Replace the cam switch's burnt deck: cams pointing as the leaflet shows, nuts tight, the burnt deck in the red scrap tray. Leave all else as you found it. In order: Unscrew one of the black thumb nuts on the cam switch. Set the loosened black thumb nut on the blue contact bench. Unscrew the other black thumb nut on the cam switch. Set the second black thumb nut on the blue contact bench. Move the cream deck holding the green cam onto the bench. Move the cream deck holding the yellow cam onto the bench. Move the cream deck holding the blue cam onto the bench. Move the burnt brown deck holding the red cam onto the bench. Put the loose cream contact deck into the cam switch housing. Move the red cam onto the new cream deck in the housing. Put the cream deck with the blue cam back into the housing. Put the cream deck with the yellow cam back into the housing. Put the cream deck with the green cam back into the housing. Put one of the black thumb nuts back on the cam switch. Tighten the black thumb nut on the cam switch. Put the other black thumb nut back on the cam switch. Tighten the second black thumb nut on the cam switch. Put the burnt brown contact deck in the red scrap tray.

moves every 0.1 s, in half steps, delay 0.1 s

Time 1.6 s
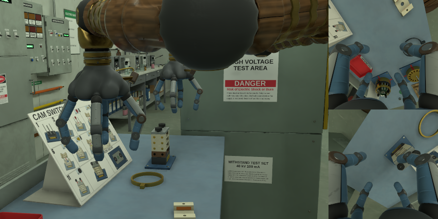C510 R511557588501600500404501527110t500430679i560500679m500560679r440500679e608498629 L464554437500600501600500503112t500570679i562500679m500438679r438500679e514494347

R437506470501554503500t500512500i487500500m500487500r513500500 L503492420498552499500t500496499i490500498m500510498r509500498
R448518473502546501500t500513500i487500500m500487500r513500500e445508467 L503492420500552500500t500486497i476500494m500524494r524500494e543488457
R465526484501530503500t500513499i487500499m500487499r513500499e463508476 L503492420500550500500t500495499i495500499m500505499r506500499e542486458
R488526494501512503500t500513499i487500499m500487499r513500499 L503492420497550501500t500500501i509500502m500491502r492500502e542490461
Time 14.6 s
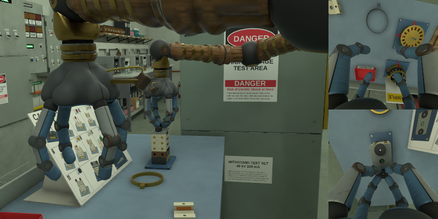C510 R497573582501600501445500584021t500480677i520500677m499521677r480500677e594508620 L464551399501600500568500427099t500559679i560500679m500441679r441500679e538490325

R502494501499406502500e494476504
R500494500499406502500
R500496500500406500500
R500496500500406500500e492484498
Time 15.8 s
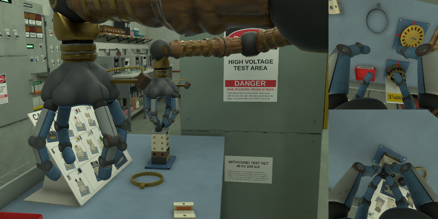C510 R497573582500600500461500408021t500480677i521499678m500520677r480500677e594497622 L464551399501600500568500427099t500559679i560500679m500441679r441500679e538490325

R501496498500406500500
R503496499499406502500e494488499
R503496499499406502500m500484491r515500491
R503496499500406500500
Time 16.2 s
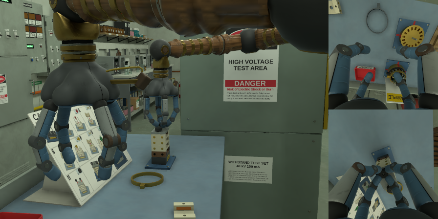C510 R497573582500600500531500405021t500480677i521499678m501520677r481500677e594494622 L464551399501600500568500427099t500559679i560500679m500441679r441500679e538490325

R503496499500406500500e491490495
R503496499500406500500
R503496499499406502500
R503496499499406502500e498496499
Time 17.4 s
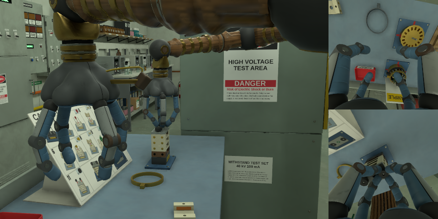C510 R497573582501600500599499512021t500480677i521500678m500521678r480500677e593490622 L464551399501600500568500427099t500559679i560500679m500441679r441500679e538490325

R503496499500536500500
R504498500500562500500t500498500i501500500m499501500r498499500e491500495
R504498502500584500500t500498499i501501499m499501499
R504498502500594500500t500496500i503501499m499503499r496500500
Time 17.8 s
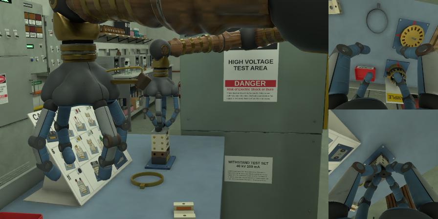C510 R497572582500600500597500476025t500478678i524499679m501523678r479500677e593490623 L464551399501600500568500427099t500559679i560500679m500441679r441500679e538490325

R504500502500594500500i503501499m499504499e496514495
R502500501500594500500i503501500m500503500
R502498501500594500500t500498501m500502501r497500501
R504500500500594500500t500498501m500501501r497500501
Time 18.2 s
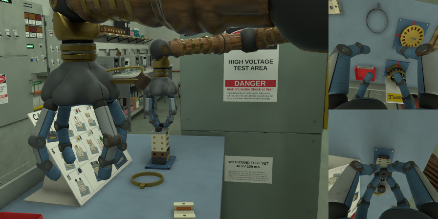C510 R497572582500600500557500418032t500475678i527500678m500527677r475500677e594493622 L464551399501600500568500427099t500559679i560500679m500441679r441500679e538490325

R504500500500596500500t500497501i501500501m500501501r497500501
R502498501500596500500i501500501m500501501
R502498501500594500500
R503500499500594500500e492510494
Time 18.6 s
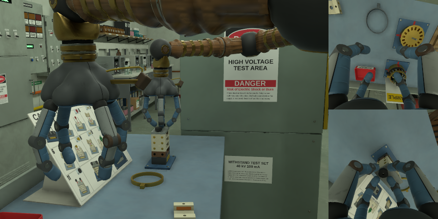C510 R497572582500600500488500401037t500472679i528500679m500528679r472500678e594498622 L464551399501600500568500427099t500559679i560500679m500441679r441500679e538490325

R504500502500594500500
R504498502500594500500r499500501
R504498502500594500500e496518494
R502498501500594500500r499500500
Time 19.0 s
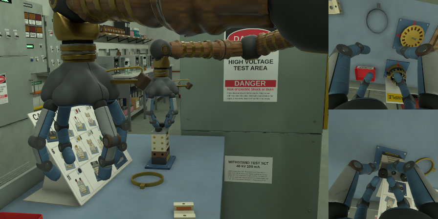C510 R497572582500600500426500433037t500472679i528500679m500528679r472500679e595501622 L464551399501600500568500427099t500559679i560500679m500441679r441500679e538490325

R502498501500594500500e493516492
R503500499500594500500
R503500499500594500500e495516493
R504500502500594500500
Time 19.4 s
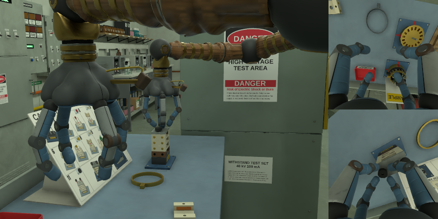C510 R497572582500600500400500499037t500472679i528500679m500528679r471500679e594505621 L464551399501600500568500427099t500559679i560500679m500441679r441500679e538490325

R503498504500596500500e496516494
R504498502500596500500
R504498500500594500500
R503500499500594500500e497522489
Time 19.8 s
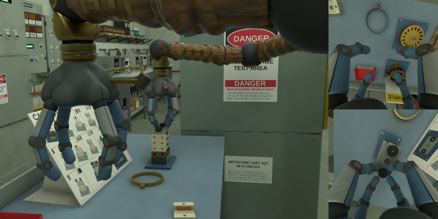C510 R497572582501600500424500565037t500472679i528500679m500528679r471500679e594508620 L464551399501600500568500427099t500559679i560500679m500441679r441500679e538490325

R502498501500594500500
R502498501500594500500e496518491
R504500500502594501500
R504500500502594501500
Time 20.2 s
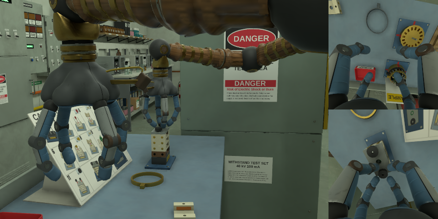C510 R497572582501600500486500599037t500472679i528500679m500528679r471500679e594513618 L464551399501600500568500427099t500559679i560500679m500441679r441500679e538490325

R503500499499594502500e496526487
R502498501500596500500
R504498502500586500500
R504500500500550500500e496514491
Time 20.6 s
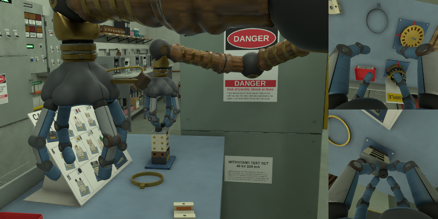C510 R497572582500600500555500583037t500472679i528500679m500528679r471500679e595519616 L464551399501600500568500427099t500559679i560500679m500441679r441500679e538490325

hold
hold
Rt500501500i499500500m500499500r501500500
R502498501500496500500t500505500i495500500m500495500r504500500
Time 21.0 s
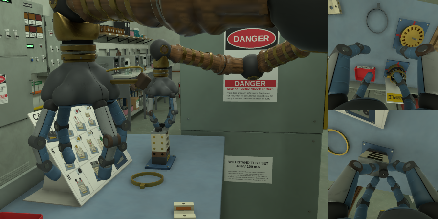C510 R497572582500600500566500575037t500472679i528500679m500528679r471500679e595521615 L464551399501600500568500427099t500559679i560500679m500441679r441500679e538490325

R502498501500494500500
R502498501500490500500t500505500i495500500m500494500r505500500
R504498502500480500500t500505500i495500500m500495500r505500500
R504498502499464502500r505500500
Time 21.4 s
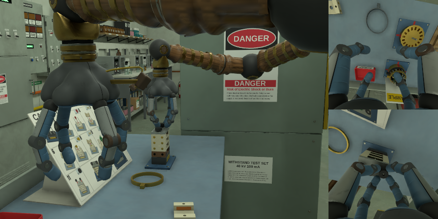C510 R497572582501600500561500579026t500477679i523500679m500523679r476500679e594521615 L464551399501600500568500427099t500559679i560500679m500441679r441500679e538490325

R503498499499438502500t500501499i497500498m501496498r502500499e498478508
R503500499500414500500t500506496i490500494m501489494r508500495
R502500501500404500500t500510494i484499491m501483490r514500491e494472508
R502498501500402500500t500512493i482499490m501481489r517500490
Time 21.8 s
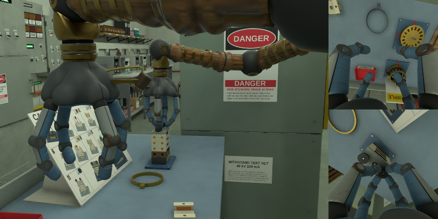C510 R497573582501600500514500599022t500480678i521500678m499521679r479500678e595517617 L464551399501600500568500427099t500559679i560500679m500441679r441500679e538490325

R503496499499402502500t500512493m502481489e496474507
R503496499499404502500i483500490
R502496501500406500500r517500491e495478504
R502496501500406500500m501481489
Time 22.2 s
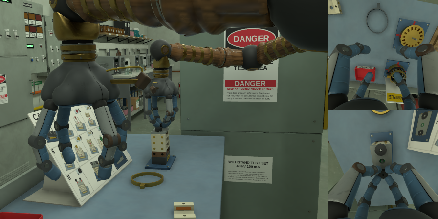C510 R497573582500600500443500582021t500480678i520500678m499521678r479500677e595512619 L464551399501600500568500427099t500559679i560500679m500441679r441500679e538490325

R502496501498406499500e494476504
R502496501498406499500
R502496501500406500500e494476504
R502496501499406502500
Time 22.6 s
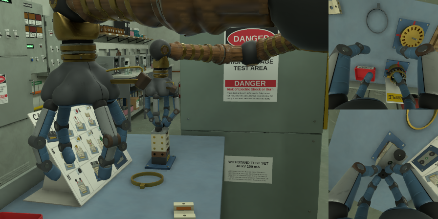C510 R497573582500600500403500525021t500480678i520500678m499520678r479499677e594507620 L464551399501600500568500427099t500559679i560500679m500441679r441500679e538490325

R502496501499406502500
R502496501500406500500e493478501
R503496499500406500500
R501496498500406500500
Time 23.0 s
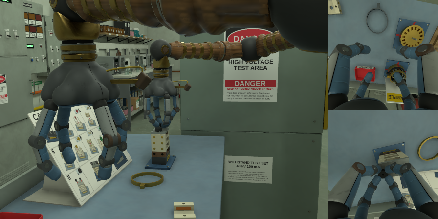C510 R497573582500600500411500455021t500480678i520499678m499520678r479499677e594503621 L464551399501600500568500427099t500559679i560500679m500441679r441500679e538490325

R502496501500406500500e494484499
R502496501500406500500
R503496499499406502500
R503496499499406502500e496488500
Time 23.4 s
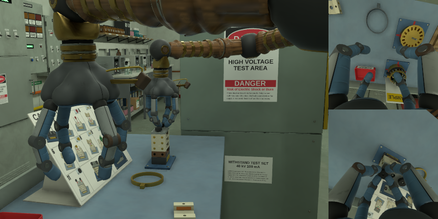C510 R497573582500600500462500407021t500480678i520499678m500520678r480499677e594499622 L464551399501600500568500427099t500559679i560500679m500441679r441500679e538490325

R502496501500406500500
R501496498500406500500e490486497
R501496498500406500500i482502490m500482490r515500491
R503496499500406500500e492486498
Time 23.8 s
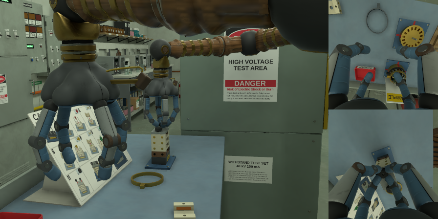C510 R497573582500600500533500405021t500480678i521499678m500520678r480500677e594496622 L464551399501600500568500427099t500559679i560500679m500441679r441500679e538490325

R503496499499406502500
R503496499497406501500
R503496499498406499500e493490496
R503498499500406500500
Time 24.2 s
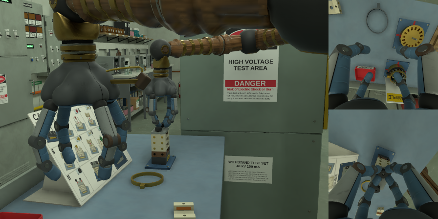C510 R497573582500600500587500450021t500480678i521499678m500520678r480500677e594494623 L464551399501600500568500427099t500559679i560500679m500441679r441500679e538490325

R503498499499406502500t500513493r515499492e496492498
R503496499499420502500
R503496499500458500500
R503498499500488500500
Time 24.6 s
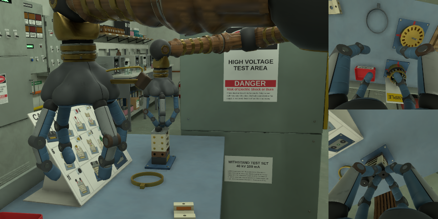C510 R497572582500600500599500510021t500480677i520500678m500520678r480500677e593492623 L464551399501600500568500427099t500559679i560500679m500441679r441500679e538490325

hold
hold
Rt500507496i489501494m500489494r509499495
R503498499499506502500t500501499i498500499m500498499r502500499
R503498499499520502500t500499500i501500500m500501500r499500500
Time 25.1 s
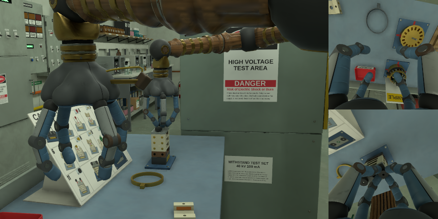C510 R497572582500600500599500512021t500480677i521500678m500521678r480500677e593492622 L464551399501600500568500427099t500559679i560500679m500441679r441500679e538490325

R503498499500536500500t500499500i501500500m500501500r498500500e493500496
R502498501500562500500t500498500i501501500m499501500r498499500
R502498501500584500500t500497500i502501500m499502500r497500500
R504498502498594499500t500495500i505501499m499505499r496500500
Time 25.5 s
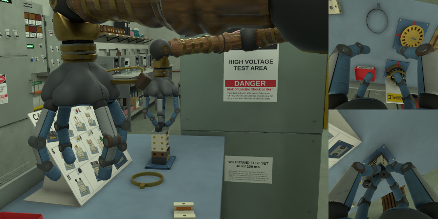C510 R497572582500600500599500485025t500478678i523499679m501523679r478500677e593492622 L464551399501600500568500427099t500559679i560500679m500441679r441500679e538490325

R504500502500594500500t500495500i505501499m499506499r495500501
R504500500500594500500t500496501i504501500m500504500
R504500500500594500500i502500501m500502501r497500501
R504498502500596500500r498500501
